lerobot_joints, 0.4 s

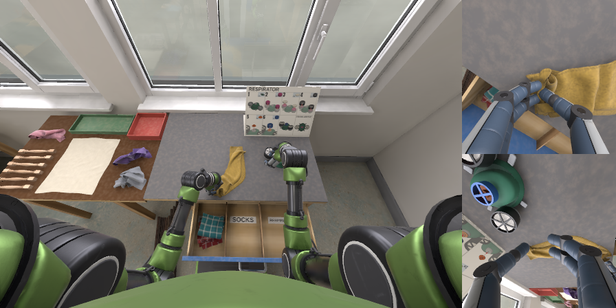R joints 1 -5 121 -1 -64 -153, 530 -195 892, 25 27 -93, -92 37 -14, 29, tips 0 -24 145, 12 22 147, -12 23 147. L joints -15 -14 114 27 -69 137, 407 86 779, 1 -1 -100, 58 -81 2, 0, tips 0 9 145, 12 -4 147, -12 -4 147. Torso joints 609. Base. Head 0 57. Camera 101 0 1601, 54 0 -84, 0 -100 0
{"right_j1.pos": 1.2, "right_j2.pos": -5.3, "right_j3.pos": 121.3, "right_j4.pos": -1.1, "right_j5.pos": -64.4, "right_j6.pos": -153.1, "right_grip.pos": 23, "right_thumb_x.pos": 0.0, "right_thumb_y.pos": -23.7, "right_thumb_z.pos": 145.4, "right_index_x.pos": 11.5, "right_index_y.pos": 22.0, "right_index_z.pos": 146.9, "right_middle_x.pos": -11.5, "right_middle_y.pos": 22.7, "right_middle_z.pos": 146.6, "left_j1.pos": -14.8, "left_j2.pos": -13.7, "left_j3.pos": 114.0, "left_j4.pos": 26.7, "left_j5.pos": -68.5, "left_j6.pos": 137.5, "left_grip.pos": 0, "left_thumb_x.pos": 0.0, "left_thumb_y.pos": 9.0, "left_thumb_z.pos": 144.9, "left_index_x.pos": 11.5, "left_index_y.pos": -4.3, "left_index_z.pos": 147.4, "left_middle_x.pos": -11.5, "left_middle_y.pos": -4.3, "left_middle_z.pos": 147.0, "t1.pos": 608.6, "forward.pos": 0.0, "left.pos": 0.0, "turn_left.pos": 0.0, "pan.pos": 0.1, "tilt.pos": 57.2}

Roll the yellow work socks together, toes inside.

{"right_j1.pos": 1.3, "right_j2.pos": -5.2, "right_j3.pos": 121.3, "right_j4.pos": -1.0, "right_j5.pos": -64.4, "right_j6.pos": -153.1, "right_grip.pos": 24, "right_thumb_x.pos": 0.0, "right_thumb_y.pos": -23.7, "right_thumb_z.pos": 145.3, "right_index_x.pos": 11.5, "right_index_y.pos": 21.5, "right_index_z.pos": 146.6, "right_middle_x.pos": -11.5, "right_middle_y.pos": 23.5, "right_middle_z.pos": 147.0, "left_j1.pos": -19.9, "left_j2.pos": -7.7, "left_j3.pos": 110.8, "left_j4.pos": 17.7, "left_j5.pos": -76.9, "left_j6.pos": 145.4, "left_grip.pos": 0, "left_thumb_x.pos": 0.0, "left_thumb_y.pos": -11.0, "left_thumb_z.pos": 134.9, "left_index_x.pos": 11.5, "left_index_y.pos": 14.2, "left_index_z.pos": 137.6, "left_middle_x.pos": -11.5, "left_middle_y.pos": 11.9, "left_middle_z.pos": 138.6, "t1.pos": 608.4, "forward.pos": 0.1, "left.pos": 0.0, "turn_left.pos": 0.0, "pan.pos": 0.1, "tilt.pos": 57.2}
